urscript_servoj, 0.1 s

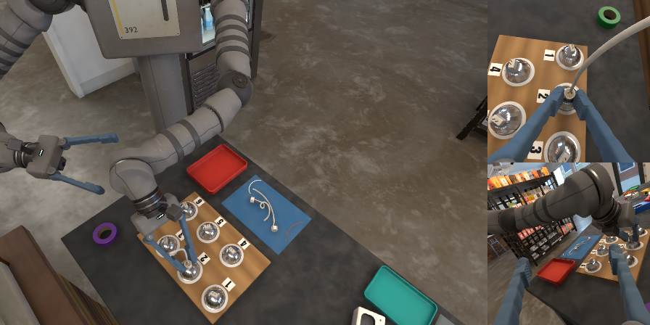R joints 20 54 -31 108 -57 51 -80, 497 -132 180, 24 97 -7, 94 -25 -25, 124. L joints 68 -1 -75 57 59 -106 -60, 728 26 59, 53 31 -79, 51 -86 1, 16. Camera 1002 81 756, -61 16 -78, 21 98 4
servoj([0.3461, 0.9509, -0.5445, 1.8826, -0.9933, 0.8967, -1.3888]) # right
rq_move(0) # right
servoj([1.1918, -0.0135, -1.3158, 0.9993, 1.0321, -1.8420, -1.0435]) # left
rq_move(223) # left

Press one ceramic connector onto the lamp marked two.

servoj([0.3470, 0.9502, -0.5451, 1.8810, -0.9936, 0.8976, -1.3890]) # right
servoj([1.1821, -0.0158, -1.3214, 0.9869, 1.0289, -1.8234, -1.0504]) # left
rq_move(238) # left
